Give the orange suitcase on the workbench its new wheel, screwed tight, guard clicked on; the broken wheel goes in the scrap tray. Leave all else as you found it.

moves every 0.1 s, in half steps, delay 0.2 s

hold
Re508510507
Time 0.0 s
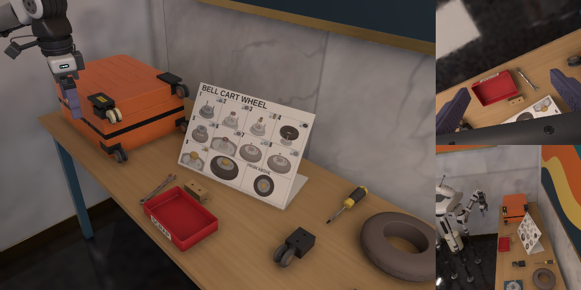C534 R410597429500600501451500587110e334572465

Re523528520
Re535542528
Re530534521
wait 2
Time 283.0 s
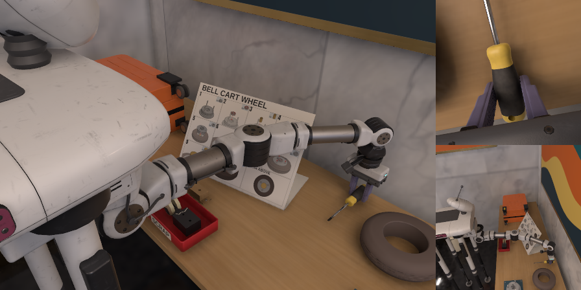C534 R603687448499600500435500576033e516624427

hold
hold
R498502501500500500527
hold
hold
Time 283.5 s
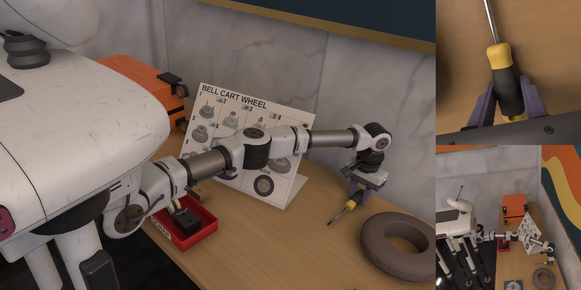C534 R604690448500600500435500576033e516625427

hold
hold
hold
R500474500
R500428500
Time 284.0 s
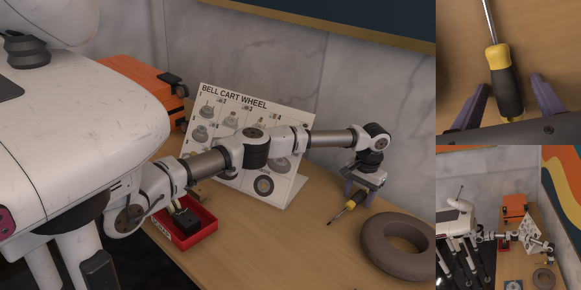C534 R603690448500600500435500576060e515625427

R488392494
R471386481
R451398472
R438404463
R431406457
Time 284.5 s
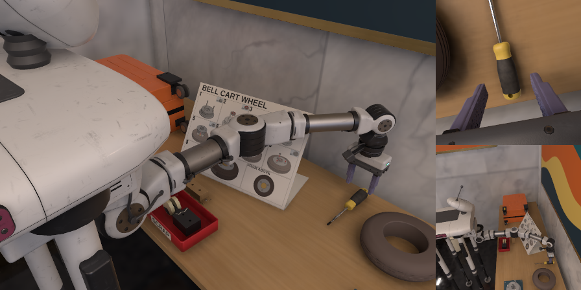C534 R601673447500600500435500576060e511616432

R428408455
R443428463
R469462481
hold
R500502500
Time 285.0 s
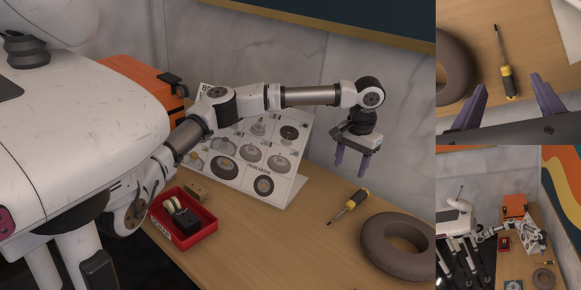C534 R585650438501600501435500576060e495604445

hold
hold
hold
hold
hold
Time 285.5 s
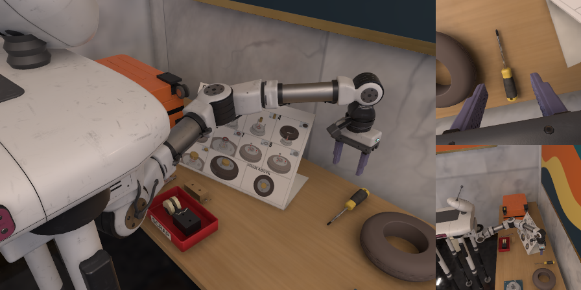C534 R584649437500600500435500576060e494604445

hold
hold
hold
hold
hold
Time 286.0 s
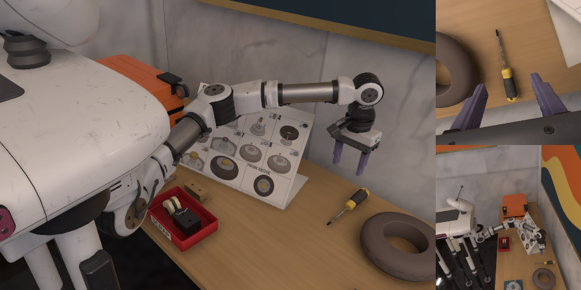C534 R584649437500600500435500576060e494604445

done
